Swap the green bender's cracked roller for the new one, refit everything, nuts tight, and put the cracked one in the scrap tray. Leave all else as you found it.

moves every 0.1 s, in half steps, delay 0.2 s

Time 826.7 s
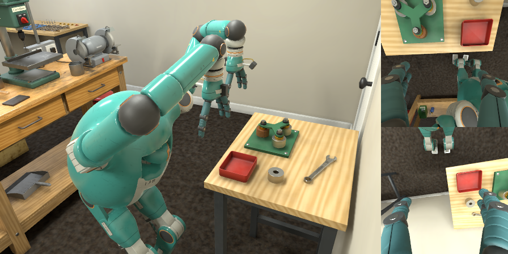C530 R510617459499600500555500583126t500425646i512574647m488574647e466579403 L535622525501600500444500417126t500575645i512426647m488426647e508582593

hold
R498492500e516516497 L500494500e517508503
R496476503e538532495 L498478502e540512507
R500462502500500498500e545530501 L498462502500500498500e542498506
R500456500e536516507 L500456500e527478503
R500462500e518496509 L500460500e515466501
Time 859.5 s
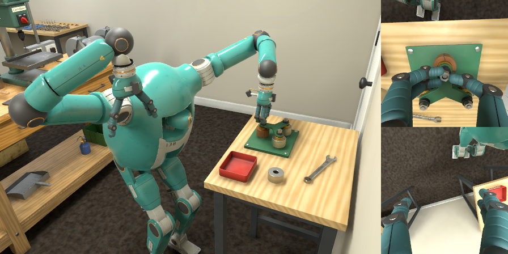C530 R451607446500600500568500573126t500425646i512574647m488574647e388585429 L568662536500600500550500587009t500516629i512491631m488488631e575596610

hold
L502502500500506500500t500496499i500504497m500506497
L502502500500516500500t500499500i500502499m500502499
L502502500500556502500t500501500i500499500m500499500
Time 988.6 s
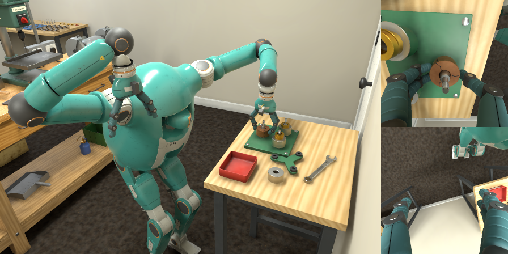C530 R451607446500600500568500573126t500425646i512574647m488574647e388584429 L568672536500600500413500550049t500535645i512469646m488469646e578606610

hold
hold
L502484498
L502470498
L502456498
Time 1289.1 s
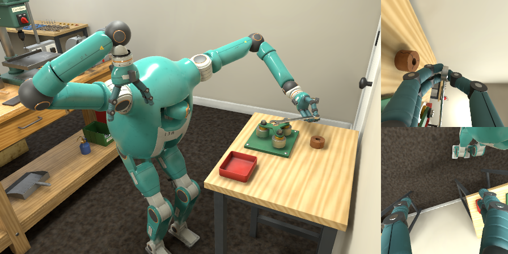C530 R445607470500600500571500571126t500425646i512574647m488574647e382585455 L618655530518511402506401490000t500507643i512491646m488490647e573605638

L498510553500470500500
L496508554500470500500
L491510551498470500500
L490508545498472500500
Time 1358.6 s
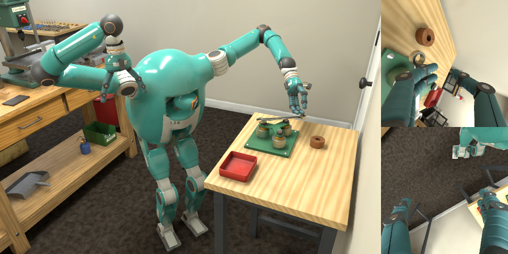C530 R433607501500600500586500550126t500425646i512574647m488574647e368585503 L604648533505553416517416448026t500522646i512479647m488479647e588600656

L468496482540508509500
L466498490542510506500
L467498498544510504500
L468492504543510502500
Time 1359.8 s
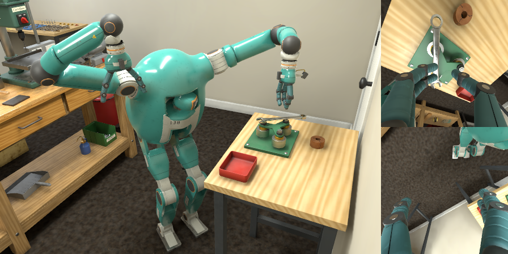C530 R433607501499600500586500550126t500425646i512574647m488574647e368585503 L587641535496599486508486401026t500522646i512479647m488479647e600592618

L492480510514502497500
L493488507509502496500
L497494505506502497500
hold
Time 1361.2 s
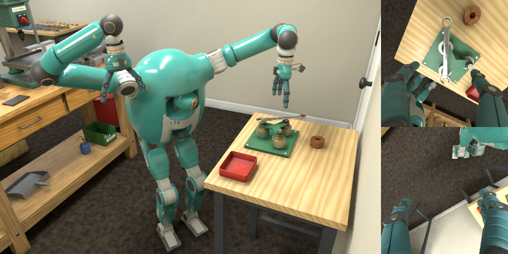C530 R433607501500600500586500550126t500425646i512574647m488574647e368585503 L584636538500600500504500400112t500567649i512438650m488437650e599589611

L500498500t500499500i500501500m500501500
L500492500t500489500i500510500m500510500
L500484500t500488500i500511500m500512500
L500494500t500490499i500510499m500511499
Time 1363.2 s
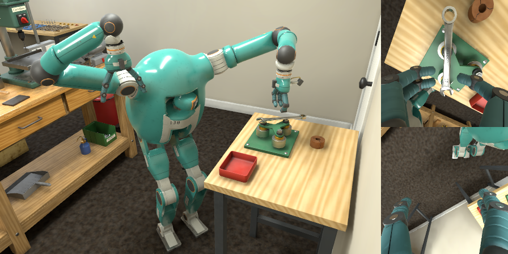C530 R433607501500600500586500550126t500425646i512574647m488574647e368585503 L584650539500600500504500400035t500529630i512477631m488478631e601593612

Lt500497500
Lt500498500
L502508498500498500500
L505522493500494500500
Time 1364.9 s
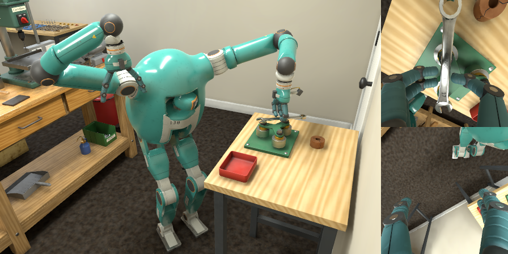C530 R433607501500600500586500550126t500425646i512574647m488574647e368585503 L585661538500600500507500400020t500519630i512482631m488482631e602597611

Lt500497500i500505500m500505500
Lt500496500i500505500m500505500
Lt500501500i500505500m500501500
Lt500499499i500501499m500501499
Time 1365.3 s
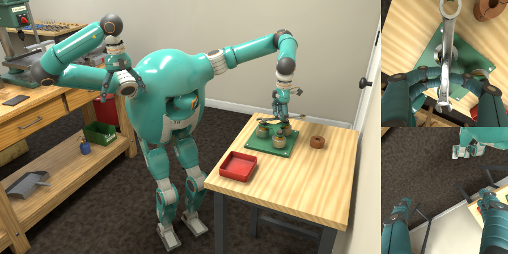C530 R433607501500600500586500550126t500425646i512574647m488574647e368585503 L585661538500600500507500400012t500516630i512487631m488487631e602597611

Lt500497497i500502498m500503498
Lt500494496i500503497m500504498
hold
Lt500493497i500505498m500505498
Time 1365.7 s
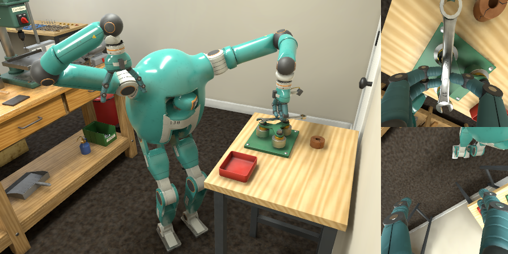C530 R433607501500600500586500550126t500425646i512574647m488574647e368585503 L585661538500600500507500400012t500517630i512488631m488488631e602596611

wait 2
L500486500
L500470500
L500462500e494482501
L500464500
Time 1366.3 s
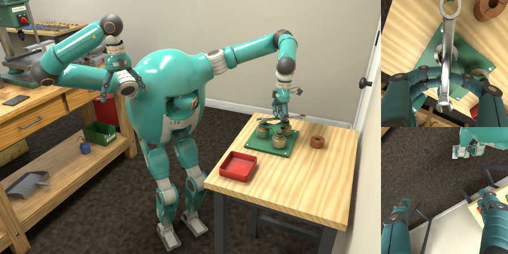C530 R433607501500600500586500550126t500425646i512574647m488574647e368585503 L585660538500600500507500400011t500516630i512488631m488488631e601596611

L500476500
hold
hold
hold
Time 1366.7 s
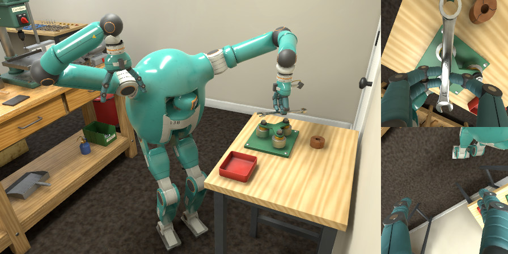C530 R433607501500600500586500550126t500425646i512574647m488574647e368585503 L585653538500600500507500400011t500516630i512488631m488488631e601594611

B501499500
B508495501
B520487503
B532479505
B538476506
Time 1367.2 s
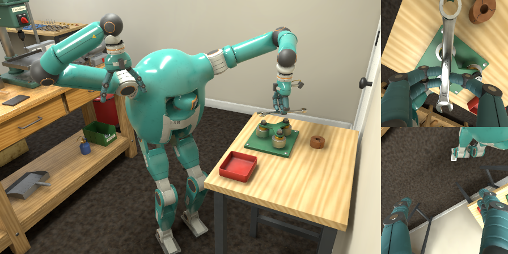C530 R433606500500600500586500550126t500425646i512574647m488574647e368585501 L585653537500600500507500400011t500516630i512488631m488488631e601594610

B536478505
B526484504
B511493502
hold
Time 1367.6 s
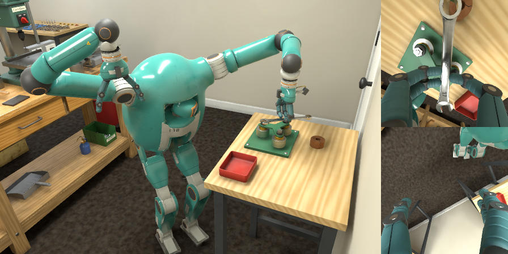C530 R434607480500600501586500552126t500425646i512574647m488574647e369585482 L585654520500600500509500400011t500516630i512488632m488488631e600594595

hold
hold
hold
hold
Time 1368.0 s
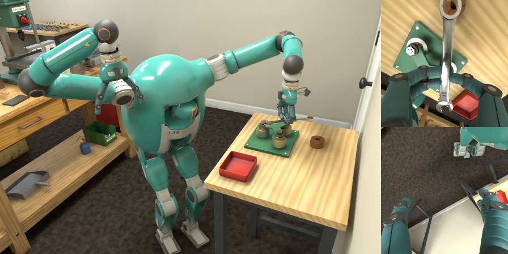C530 R434607479500600500585500552126t500425646i512574647m488574647e369585479 L586653519500600500509500400011t500516630i512488632m488488631e600594592

hold
hold
L500488500
L500478498500502500500
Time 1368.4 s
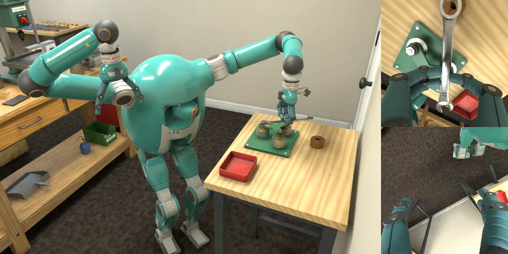C530 R435607478500600500585500552126t500425646i512574647m488574647e369585479 L586653518500600500509500400011t500516630i512488632m488488631e600594592

L503480493500510500500
L508490488500522500500
L514502479500538500500
L521510470500552500500
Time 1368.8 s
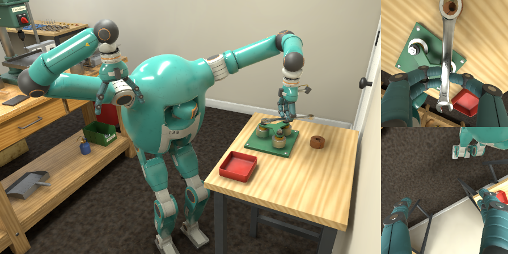C530 R434607478500600500585500552126t500425646i512574647m488574647e369585479 L586650518500600500506500400011t500516630i512488632m488488631e599593592

L525514463500566500500
L529516458500574500500
L529516458500578500500e498506460
L529516458500578500500e498508458
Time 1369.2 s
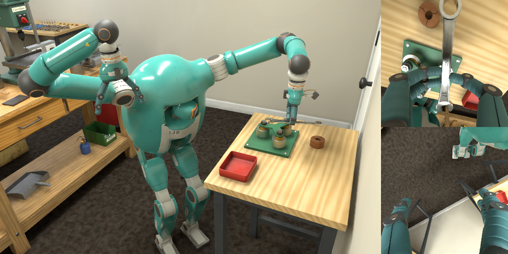C530 R435607478500600500585500552126t500425646i512574647m488574647e369585479 L590652511500600500469500405011t500516630i512488632m488488631e600594586

L528518456498578500500e498512460
L528524456498578502500e498518460
L529532458500576502500e496518458
L529536460500574500500
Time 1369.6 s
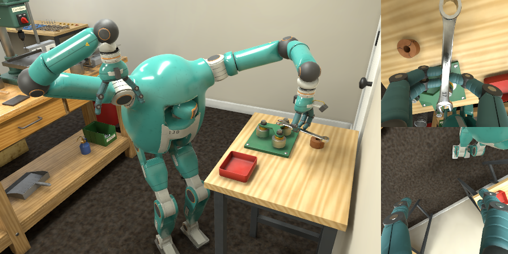C530 R435607478500600500585500552126t500425646i512574647m488574647e369584479 L596655502501600500422501438011t500516630i512488632m488488631e600597577

L527540460498574500500i500506496
L525544461498572500500
L525546461500570500500
L527546460500572500500
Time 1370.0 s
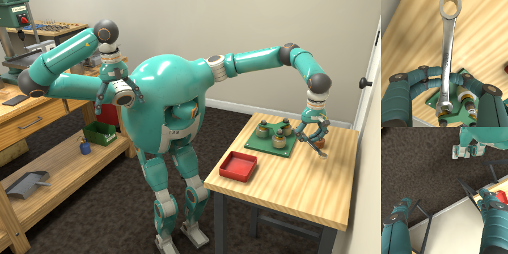C530 R434607478500600500585500552126t500425646i512574647m488574647e369585479 L603663493500600501401500489011t500516630i512488631m488488631e599602567

L527544460500572500500
L525542463500568500500
L520538468498560500500
L517532474498548500500
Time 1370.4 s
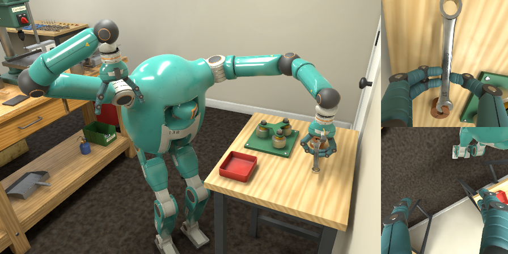C530 R435607478500600500585500552126t500425646i512574647m488574647e369585479 L608674484500600501409500541011t500517631i512488631m488488631e596609557

L511524484500532500500
L506520491500518498500
L503518495
L502512500
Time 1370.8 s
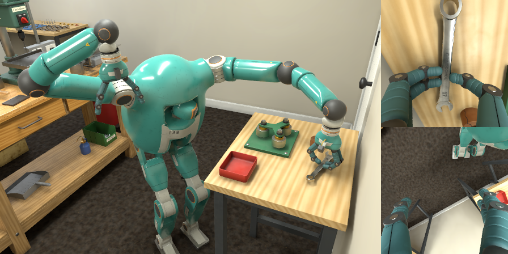C530 R435607478500600500585500552126t500425646i512574647m488574647e369585479 L612681478500600501429500570011t500517631i512488631m488488631e594615550

L500506500
hold
hold
Lt500497498i500503499m500502499
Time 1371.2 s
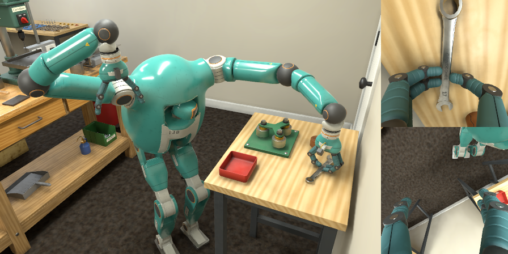C530 R434607478500600500585500552126t500425646i512574647m488574647e369585479 L613683478501600500431501573012t500517630i512488631m488488631e593616549

Lt500500501i500501500m500501500
Lt500502500i500498500m500498500
Lt500503500i500497500m500497500
Lt500505500i500495500m500495500
L498502500t500508500i500491500m500491500
Lt500505500i500491500m500491500
Lt500503499
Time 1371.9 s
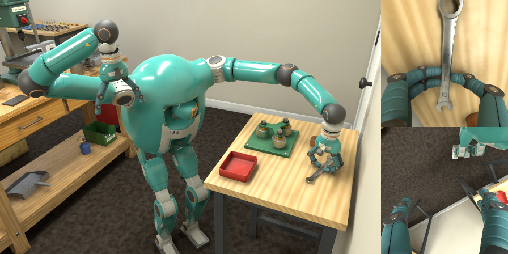C530 R435607478500600500585500552126t500425646i512574647m488574647e369585479 L613684478501600501431501573017t500520630i512486631m488485631e593616549

Lt500500499
Lm500499499
hold
hold
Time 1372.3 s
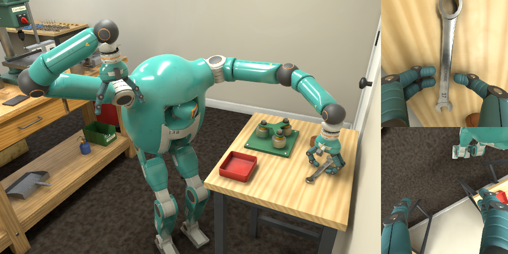C530 R435607478500600500585500552126t500425646i512574647m488574647e369585479 L612684478501600501431501573030t500524629i512477631m488477631e593616550

L500494500
L500484500
L500472500
L500464500
L500464500500500502500
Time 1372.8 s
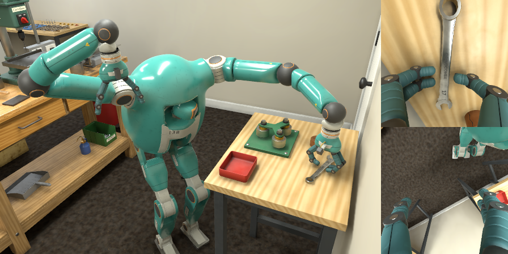C530 R435607478500600500585500552126t500425646i512574647m488574647e369585479 L612682478501600501431501573030t500524629i512477631m488477630e593616550

L500470500
L500480500
L500490500
hold
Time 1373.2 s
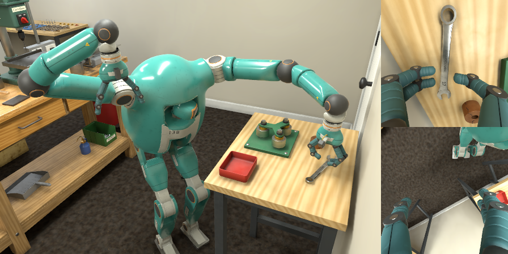C530 R435607478500600500585500552126t500425646i512574647m488574647e369585479 L612675478501600501431500573030t500524629i512477631m488477630e593612550

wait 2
Lt500502503i500498502m500498503
Lt500512511i500488510m500488511
Lt500529517i500469517m500469517
Lt500541514i500461514m500461514
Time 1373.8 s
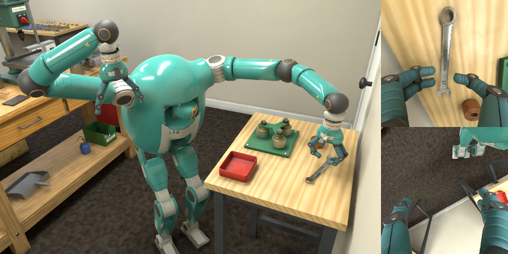C530 R435607478500600500585500552126t500425646i512574647m488574647e369585479 L612674478501600501431500573031t500525630i512476631m488476631e593612550

Lt500537506i500466506m500466506
Lt500524499
Li500488498m500489498
hold
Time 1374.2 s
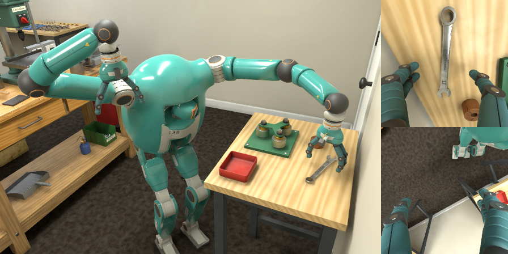C530 R435607478500600500585500552126t500425646i512574647m488574647e369585479 L612674478501600501431500573110t500564648i512438648m488437648e593612550

Li500496499m500496499
L502500508t500492500i500509500m500508500e503490507
L504498520t500488500i500512500m500512500
L510492539t500489500i500511500m500511500
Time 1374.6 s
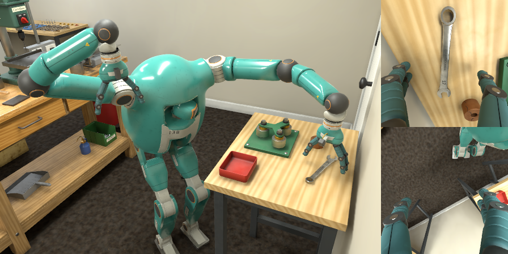C530 R435607478500600500585500552126t500425646i512574647m488574647e369585479 L612674478501600501431500573126t500574646i512426647m488427647e593612550

L515488558500498500500t500491499i500510499m500510499
L519488576500496500500t500493499i500511499m500511499
L521486588t500494500i500511500m500511500
L522486593498496502500t500494500i500512500m500512500
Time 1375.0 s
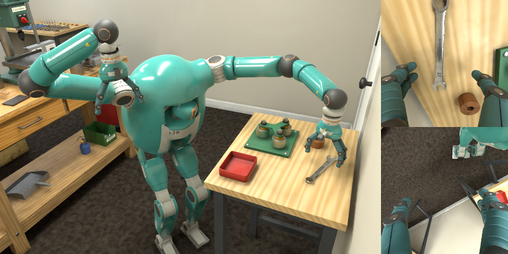C530 R434607478500600500585500552126t500425646i512574647m488574647e369585479 L614673486501600501431500572104t500562646i512440647m488440647e597609558

L522486593t500493500i500506500m500506500
L521488586500496502500t500492500i500505500m500505500
L516492570t500492500i500503500m500503500
L511498549t500501500i500503500m500503500
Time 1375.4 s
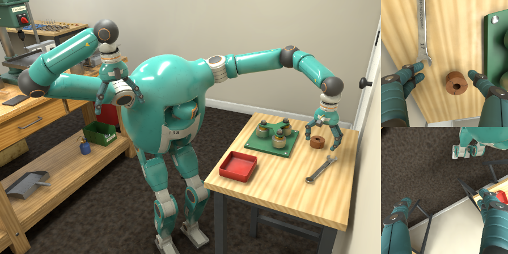C530 R435607478500600500585500552126t500425646i512574647m488574647e369585479 L619670505501600499429501570083t500554646i512453647m488453647e602606579

L508506529t500498500i500506500m500506500
L503510514t500497500i500501500m500501500
Lt500497500i500501500m500501500
Lt500497500i500498500m500498500
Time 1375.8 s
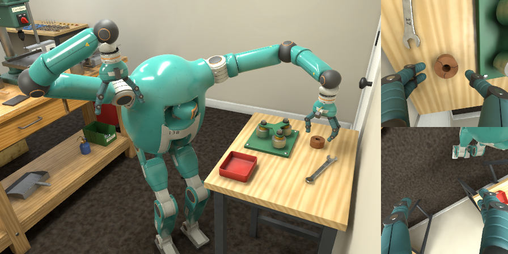C530 R434607478500600500585500552126t500425646i512574647m488574647e369585479 L622669517500600500428500569076t500550646i512457647m488457647e602604589

hold
L500500500
L500510500
L498526500
L496534499
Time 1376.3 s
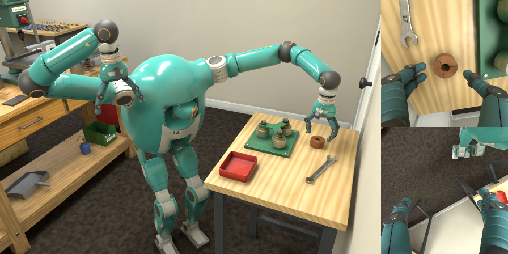C530 R434607478500600500585500552126t500425646i512574647m488574647e369585479 L622670517500600500428500569071t500545646i512457647m488457647e602605590

L498530500
L500520500
hold
hold
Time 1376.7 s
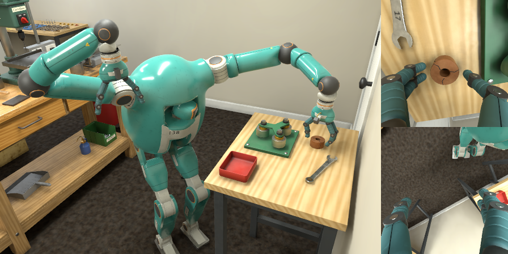C530 R435607478500600500585500552126t500425646i512574647m488574647e369585479 L621676517500600500428500569071t500545646i512457647m488457647e603606589

hold
Lt500492500i500508500m500508500
Lt500488500i500512500m500512500
Lt500488500i500512500m500512500
Lt500497500i500502500m500502500
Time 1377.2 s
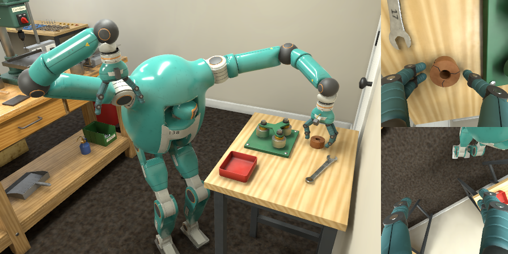C530 R435607478500600500585500552126t500425646i512574647m488574647e369585479 L621677517500600500428500570069t500544646i512458647m488458647e603607589

Lt500493498i500505499m500505499
Lt500483496i500512498m500511498
Lt500474491i500520495m500519495
Lt500474492m500519495
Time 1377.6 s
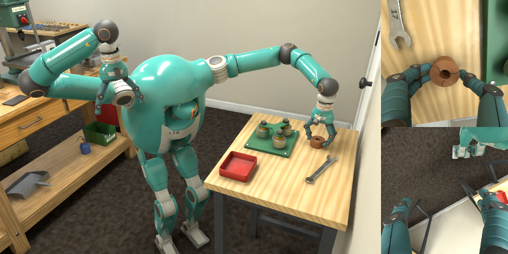C530 R434607478500600500585500552126t500425646i512574647m488574647e369585479 L621677517500600500428500570050t500534645i512467646m488468646e603607589

Lt500472491i500522495m500521495
L500498500500498500500i500522494
hold
hold
hold
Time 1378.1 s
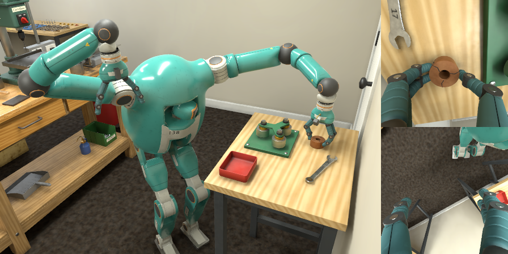C530 R435607478500600500585500552126t500425646i512574647m488574647e369585479 L621677518500600500428500569046t500532645i512469646m488469646e603607589

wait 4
L500484498
L498470498500502500500
L484462493500504500500
L467460488500508500500e497484494
L447454478500512500500e496480489
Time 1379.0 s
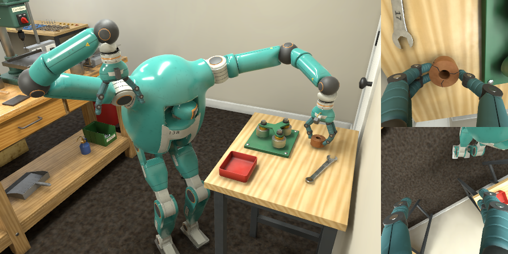C530 R435607478499600500585500552126t500425646i512574647m488574647e369585479 L621674517500600500428500569046t500532645i512469646m488469646e603606590

L429450471500516500500e495478485
L416446465500520500500
L412444464500520500500
L412446464500520502500
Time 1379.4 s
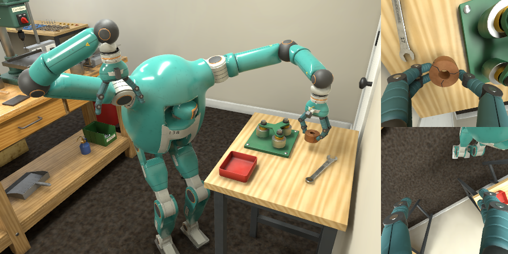C530 R435607478499600500585500552126t500425646i512574647m488574647e369585479 L611665513500600500434500575046t500532645i512469646m488469646e602602588

L414450464500520502500
L409470463500520500500
L405494461500522500500e487490443
L405510459500522500500e487496441
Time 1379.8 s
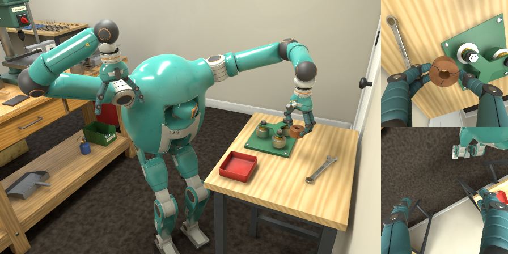C530 R435607478499600500585500552126t500425646i512574647m488574647e369584479 L591654505500600500446500584046t500532645i512469646m488469646e601599580

L403518460500522500500e483502434
L403520460500522500500e478502431
L403522460500522500500e476508427
L403520460500522502500e469510424
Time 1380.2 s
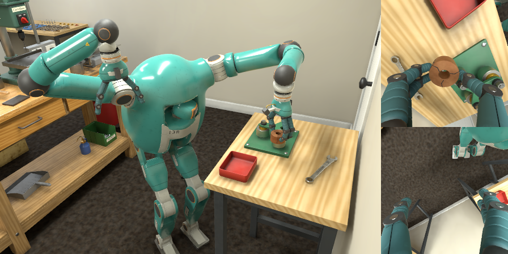C530 R435607478500600500585500552126t500425646i512574647m488574647e369584479 L570656497501600500461500592046t500532645i512469646m488469646e598598567

L403520460498524502500e463506426
L409522463500522500500
L418518467500518500500
L438512473498514500500
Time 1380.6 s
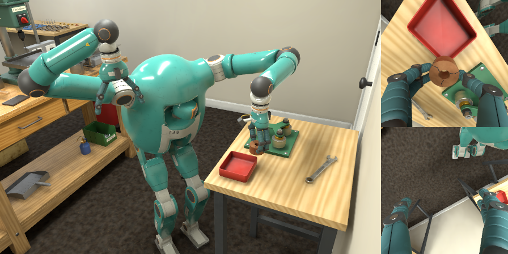C530 R435607478499600500585500552126t500425646i512574647m488574647e369584479 L549661488500600500478500597046t500532645i512469646m488469646e591600550

L460506483498510500500
L480500494
hold
L500496500
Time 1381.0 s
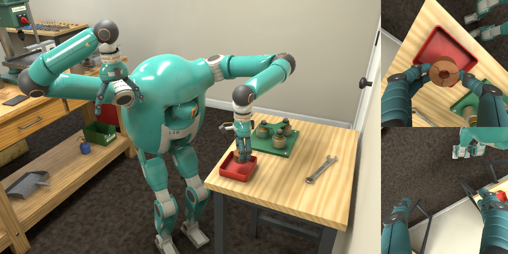C530 R434607478499600500585500552126t500425646i512574647m488574647e369584479 L535665482500600500489500599046t500532645i512469646m488469646e584602539

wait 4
L500498502
hold
hold
hold
